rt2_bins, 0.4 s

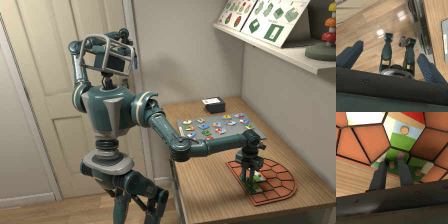R 70 -717 31, -2 0 -100, -21 -98 0, 24. L 386 158 388, 0 0 -100, 0 -100 0, 110. Base. Camera -866 -915 834, 76 48 -44, 51 -86 -7

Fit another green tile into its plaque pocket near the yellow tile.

0 129 128 131 128 128 128 198 128 128 128 128 128 128 0 128 128 128
